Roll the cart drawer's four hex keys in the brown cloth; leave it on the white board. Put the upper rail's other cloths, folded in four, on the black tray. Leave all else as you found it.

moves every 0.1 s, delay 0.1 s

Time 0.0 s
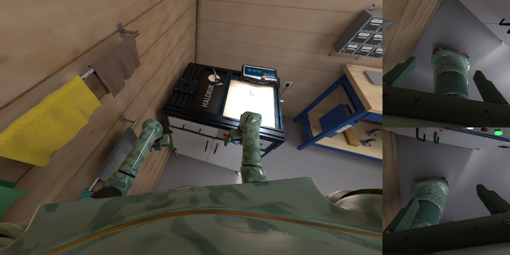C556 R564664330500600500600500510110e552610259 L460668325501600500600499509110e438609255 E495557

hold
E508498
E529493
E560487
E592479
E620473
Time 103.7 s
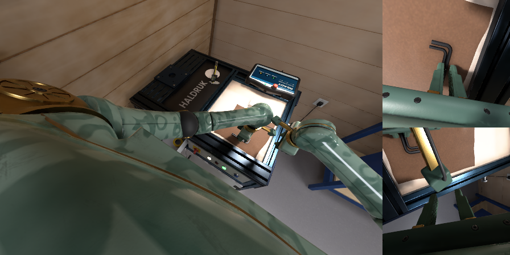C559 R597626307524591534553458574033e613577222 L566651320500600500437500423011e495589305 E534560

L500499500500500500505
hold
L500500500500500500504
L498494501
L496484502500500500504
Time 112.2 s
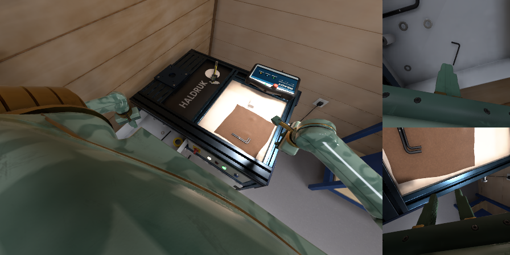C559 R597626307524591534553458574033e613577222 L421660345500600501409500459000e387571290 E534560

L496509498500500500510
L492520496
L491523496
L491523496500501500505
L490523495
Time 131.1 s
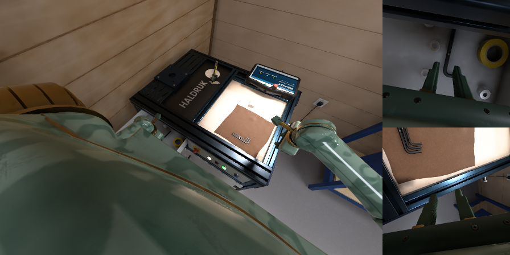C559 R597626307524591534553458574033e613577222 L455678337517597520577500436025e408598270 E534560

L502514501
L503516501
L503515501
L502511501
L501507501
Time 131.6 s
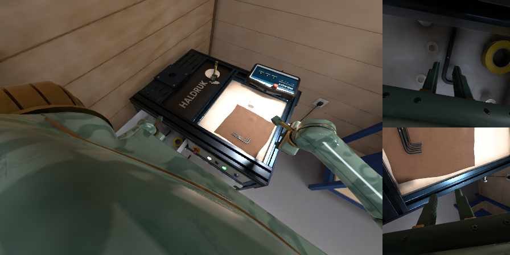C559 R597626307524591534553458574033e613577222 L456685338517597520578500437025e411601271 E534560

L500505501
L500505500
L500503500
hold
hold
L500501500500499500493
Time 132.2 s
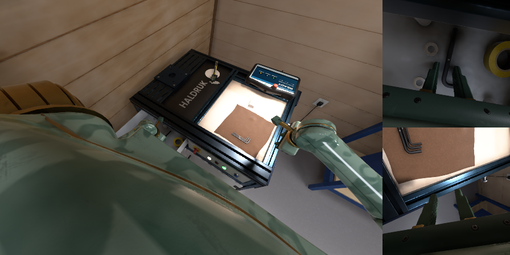C559 R597626307524591534553458574033e613577222 L457687338517597520578500437025e413601273 E534560

hold
L500501500500500501493
hold
L500501500500500500493
hold
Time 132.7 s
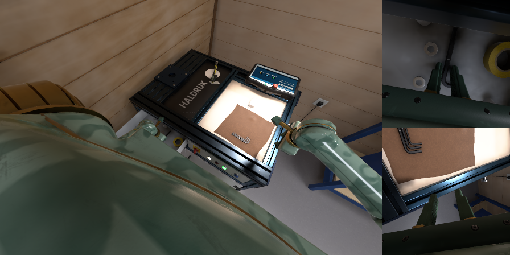C559 R597626307524591534553458574033e613577222 L457687338516597520578500438010e413602273 E534560

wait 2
L500501500500500500497
L500501500500500500497
hold
L499501500501500500497
hold
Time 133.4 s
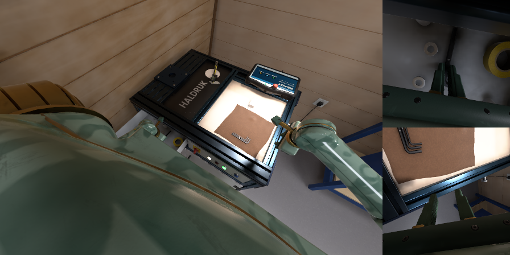C559 R597626307524591534553458574033e613577222 L457687338516597520578500438008e413602273 E534560

hold
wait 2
L499497499
L499494498
L499491499500500500500
L499490499
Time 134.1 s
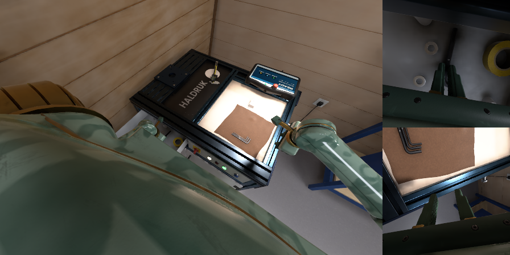C560 R597626307524591534553458574033e613577222 L457686338516597520578500438008e412601271 E534560

L498491498
L498491498
L495488494
L493484490
L491483488e489491487
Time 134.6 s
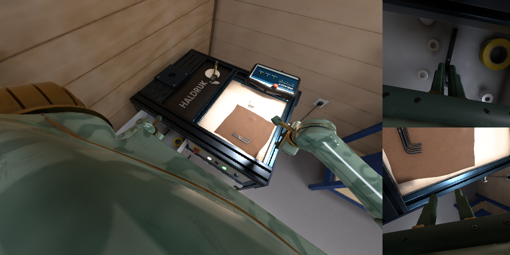C560 R597626307524591534553458574033e613577222 L455681336516597520578500438008e409599269 E534560

L491483488e489491487
L491483488
L491485489
L495491494
L498497498
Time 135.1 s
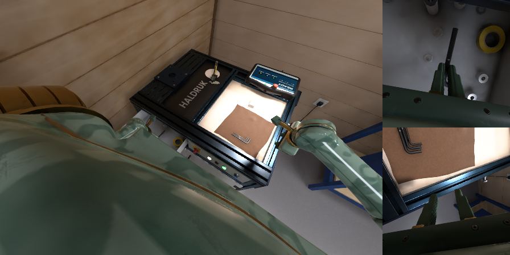C559 R597626307524591534553458574033e613577222 L450671330516597521578500438008e402593263 E534560

L500499500
hold
L500498499
L500486498500502500500
L500473497500504500500
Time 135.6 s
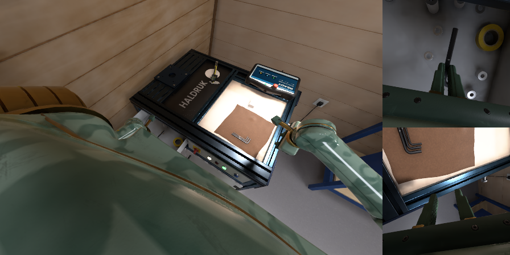C559 R597626307524591534553458574033e613577222 L450670329516597520578500438008e401593262 E534560

L501468496500505500500
L501468496500505500500
L501468496500504500500
L501468496500505500500
L501468496499505500500e488486505
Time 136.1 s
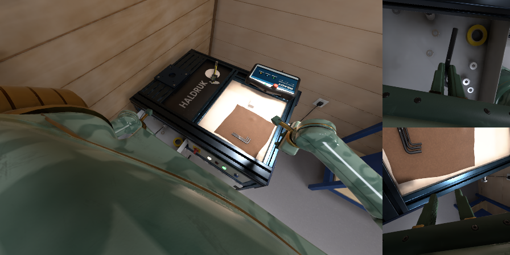C559 R597626307524591534553458574033e613577222 L450654327518597519573501431008e394585263 E534560

L503470497499505500500
L514481501500509500500
L526492505500512500500
L531496508500514500500
L531497508500514500500
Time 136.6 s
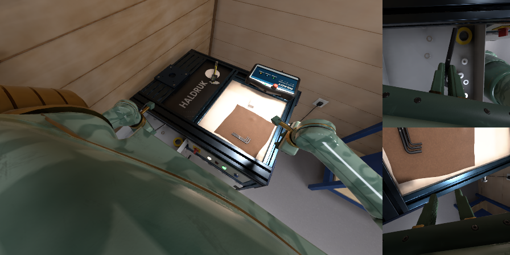C559 R597626307525591534553458574033e614577222 L456642327520597516561501421008e390582271 E534560

L530497507500514499500
L531496507499514499500
L531496507500514500500e519512529
L531497507500514500500e521513525
L531497506500515499500e522511524
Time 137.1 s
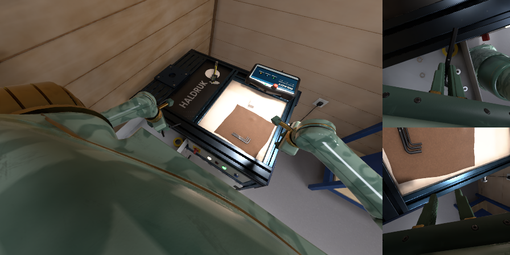C559 R597626307525591534553458574033e614577222 L473640331523597510538501407008e398587289 E534560

L531496506500515499500e523510523
L531496507500514500500e526510522
L531497507500514500500e528510521
L535499504500514499500e531512518
L539501501500514499500e536513516
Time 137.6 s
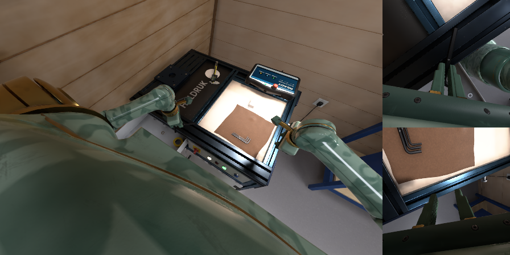C559 R597626307525591534553458574033e613577222 L489639335525597504513500401008e412593302 E534560

L541502500500514500500e539511514
L541502499500514500500e540509513
L541502499500514500500e540507511
L541502500500514499500e540506510
L541501500500514499500e540503509
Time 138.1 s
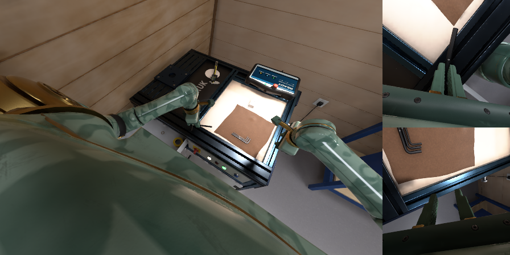C559 R597626307525591534553458574033e613577222 L513640335525597496483500402008e433599309 E534560

L540502500500514500500
L540502500500514500500
L540502500500513499500
L540502500500513499500
L539502500501513499500
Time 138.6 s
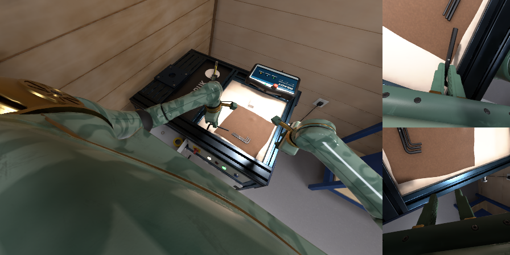C559 R597626307525591534553458574033e613577222 L536642335523597488457499410008e457598314 E534560

L533504500501510499500
L526506500500506500500
L522507500500505500500
L521507500500505499500
L521507500500504499500
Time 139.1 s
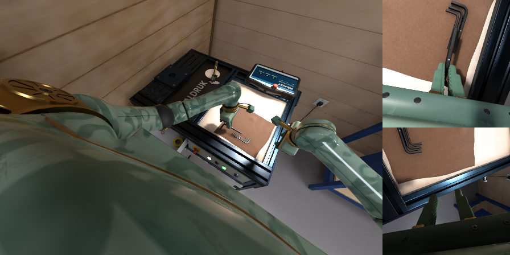C559 R597626307525591534553458574033e613577222 L553645335520597484441499419008e475593315 E534560

L520507500501503499500
L512507500501502499500
L503508500
L499509500
L499508500
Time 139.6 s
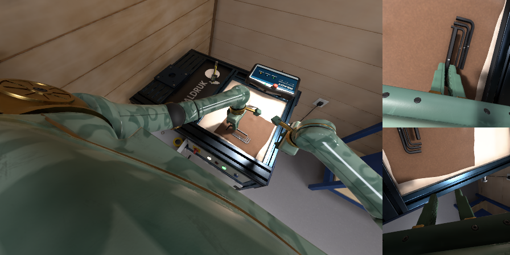C559 R597626307524591534553458574033e613577222 L561649335520597484436500423008e484590314 E534560

L500505500
hold
hold
hold
L499500500
hold
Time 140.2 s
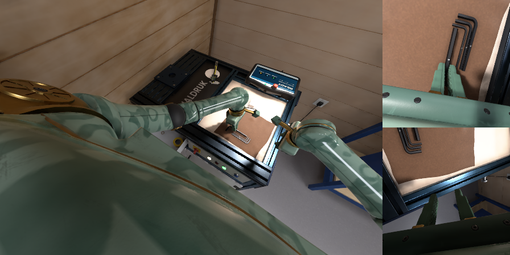C559 R597626307524591534553458574033e613577222 L561651335520597484437500423008e485590314 E534560

hold
L500500499500500500504
hold
L500499500500500500506
L499499500
L499498500
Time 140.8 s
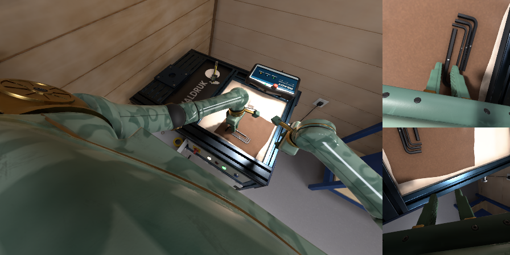C559 R597626307524591534553458574033e613577222 L561651335520597484437500423018e485590314 E534560

L498492500
L496485501
L495483501
L496483501500500500503
L496483500
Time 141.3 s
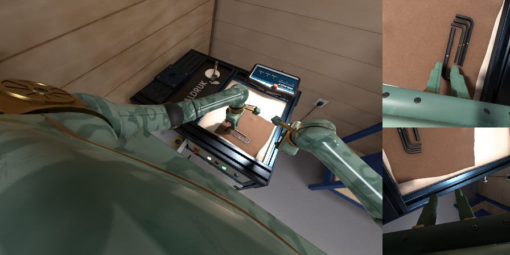C559 R597626307524591534553458574033e613577222 L560646336520597484437501423018e482590315 E534560

L496484501
L497490500
L499496500
hold
hold
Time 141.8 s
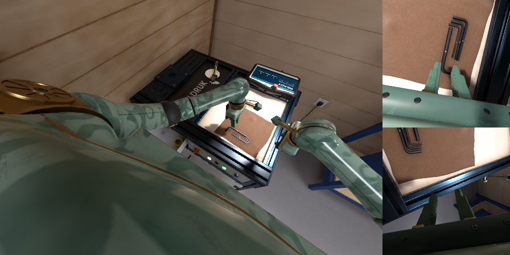C559 R597626307524591534553458574033e613577222 L558640336520597484437501423021e480590316 E534560

hold
hold
L480499498500494501497
L460498497501489502496e461518497
L451498497501487503500e455518496
L451498496500487503500e455513496
